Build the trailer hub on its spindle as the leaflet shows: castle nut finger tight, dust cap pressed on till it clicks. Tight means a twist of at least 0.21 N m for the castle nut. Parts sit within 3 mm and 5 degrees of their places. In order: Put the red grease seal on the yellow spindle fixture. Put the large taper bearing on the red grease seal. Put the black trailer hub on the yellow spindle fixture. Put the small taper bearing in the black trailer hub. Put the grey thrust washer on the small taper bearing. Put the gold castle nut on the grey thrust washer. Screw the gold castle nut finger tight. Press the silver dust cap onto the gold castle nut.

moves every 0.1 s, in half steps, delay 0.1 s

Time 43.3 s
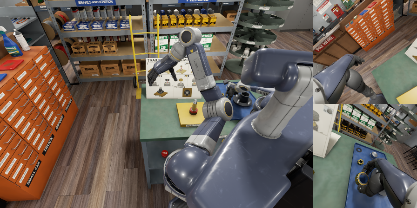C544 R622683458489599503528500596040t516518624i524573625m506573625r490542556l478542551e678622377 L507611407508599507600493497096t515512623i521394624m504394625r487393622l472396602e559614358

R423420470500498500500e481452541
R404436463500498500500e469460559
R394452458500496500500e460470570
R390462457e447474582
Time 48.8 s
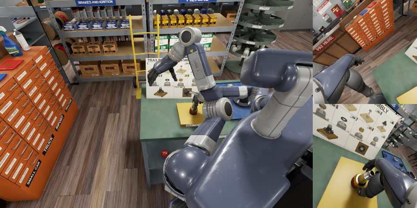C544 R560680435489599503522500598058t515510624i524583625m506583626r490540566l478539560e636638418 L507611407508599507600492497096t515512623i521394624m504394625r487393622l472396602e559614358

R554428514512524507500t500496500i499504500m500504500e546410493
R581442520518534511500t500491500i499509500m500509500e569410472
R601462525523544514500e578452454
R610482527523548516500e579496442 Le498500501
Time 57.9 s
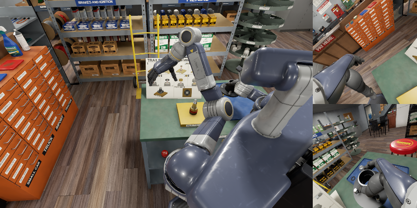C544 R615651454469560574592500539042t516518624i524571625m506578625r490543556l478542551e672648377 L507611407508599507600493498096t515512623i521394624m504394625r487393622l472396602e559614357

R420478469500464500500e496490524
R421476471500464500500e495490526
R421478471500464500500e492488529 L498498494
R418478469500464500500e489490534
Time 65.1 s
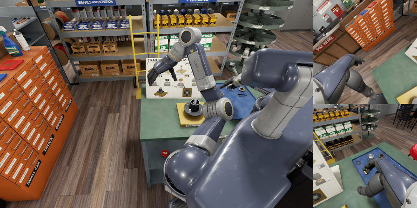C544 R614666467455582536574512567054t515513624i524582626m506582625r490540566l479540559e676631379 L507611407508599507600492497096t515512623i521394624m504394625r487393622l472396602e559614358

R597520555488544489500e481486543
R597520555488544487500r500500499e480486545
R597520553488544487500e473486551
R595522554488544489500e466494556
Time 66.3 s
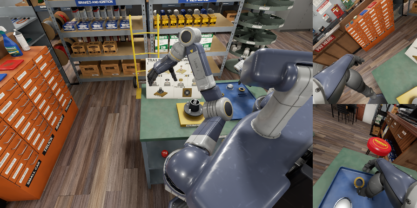C544 R668686498503595532600501490057t515511624i524583626m506583625r490540566l479540559e656630407 L507611407508599507600492497096t515512623i521394624m504394625r487393622l472396602e559614358

R497502497
hold
hold
hold
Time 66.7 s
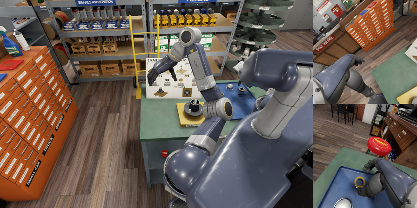C544 R668688498503595532599500490057t515511624i524583626m506583625r490540566l479540559e656631408 L507611407508599507600492497096t515512623i521394624m504394625r487393622l472396602e559614358

hold
hold
R499496498
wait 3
R499506498
R499518498
R500532500
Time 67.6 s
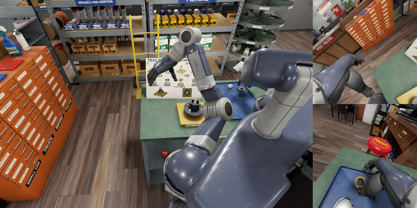C544 R667689498503595532599500490057t515511624i524583626m506583625r490540566l479540559e655632408 L507611407508599507600492497096t515512623i521394624m504394625r487393622l472396602e559614358

R502538499
R499534498
R499522498502500499500t500504500i500496500m500496500
R499510496t500505500m500495500
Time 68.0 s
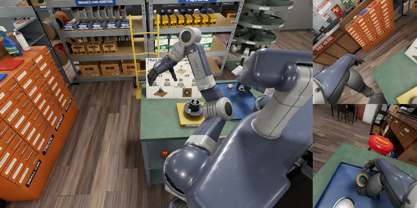C544 R668698499503595532600500490055t515512624i523582626m506582625r490540566l479540559e653637408 L507611407508599507600492497096t515512623i521394624m504394625r487393622l472396602e559614358

R499504496t500505500i500495500m500495500
Rt500504500i500495500m500495500
Rt500504500i500494500m500495500
Rt500504500i500494500m500495500
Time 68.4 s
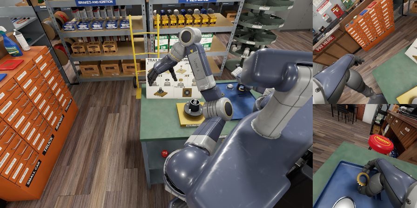C544 R668699499503594533599500490044t515517624i523576626m506576625r490540566l479540559e653637408 L507611407508599507600492497096t515512623i521394624m504394625r487393622l472396602e559614358

Rt500504500i500494500m500495500
Rt500501500i500498500m500499500
Rt500507499i500497499m500498499r500500499
Rt501513497i499495498m500496498r500500497l500500497
Rt501516497i499493498m500494498
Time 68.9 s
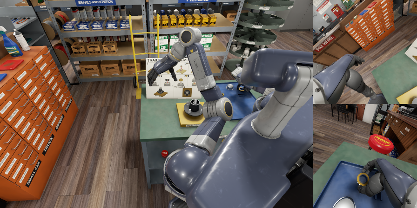C544 R668699499503594533599500490040t515518624i524573626m506573625r490540565l479540559e653637408 L507611407508599507600492497096t515512623i521394624m504394625r487393622l472396602e559614358

Rt501514497r500500497
Rt501514498i499491499m500493499r500500497l501501498
Rl501501498
Rm500493498r500500497l500501498
R499494496
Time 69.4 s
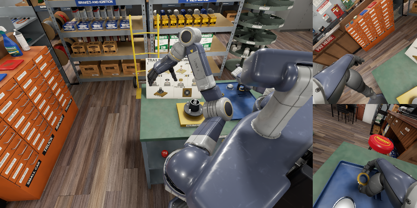C544 R668699499503594533599500490038t515519624i524572626m507573625r490540561l479541555e653637408 L507611407508599507600492497096t515512623i521394624m504394625r487393622l472396602e559614358

R499486498r500501497l500500498
R499472498e502480501
R496450495t502515497l500501498
R490430488500498500500r499501499
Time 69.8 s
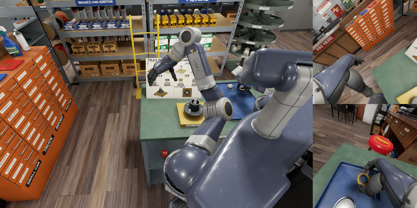C544 R668696499503594533599500490038t515519624i524572626m507572625r490541558l479541553e654635408 L507611407508599507600492497096t515512623i521394624m504394625r487393622l472396602e559614358

R469418478500490500500
R446414466500482500500e534462474
R425426451500474500500r500501499l500500499e537464469
R410442441500470500500e532476468
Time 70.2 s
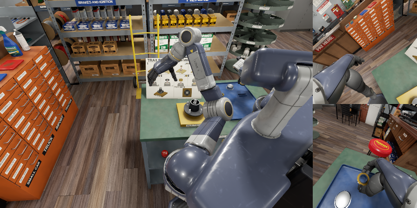C544 R659677494500594533600500500038t515519624i524572626m507572625r490541557l478542552e662625402 L507611407508599507600492497096t515512623i521394624m504394625r487393622l472396602e559614358

R401460437498466501500e525486472
R394472437498464501500e514490483
R392478435499464502500e511494487
R394478435501464502500e503496495
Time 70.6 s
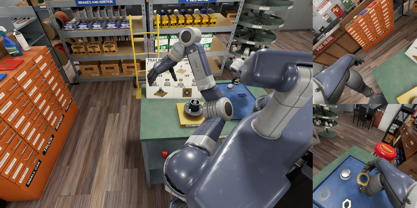C544 R639670482493594532597499522038t515519624i524572626m507572625r490542556l478542551e666623398 L507611407508599507600492498096t515512623i521394624m504394625r487393622l472396602e559614358

R394480435500464500500e499496502
R394480435498464501500e493496510
R392480435498464501500e487494518
R392480435499464502500e480490524
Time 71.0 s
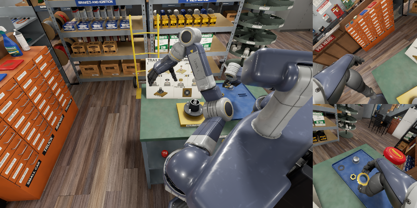C544 R613665466484594528586500551038t515519624i524572626m507572625r490542556l478542551e665621399 L507611407508599507600492497096t515512623i521394624m504394625r487393622l472396602e559614358

R392480435499466502500e472490533
R392478435500464500500e462492542
R391480433500464500500e456490544
R394482435500464500500e449490546
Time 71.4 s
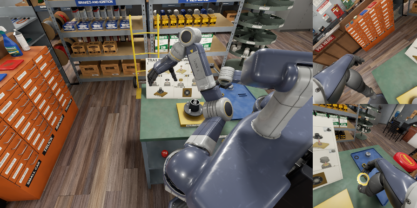C544 R589660451477594523569499572038t515519624i524572626m507572625r490542556l478542551e657619408 L507611407508599507600493498096t515512623i521394624m504394625r487393622l472396602e559614358

R399484438498466501500e444466543
R404488442498468501500e441462540
R422496452500474500500e443478533
R439504461501480502500e457498525
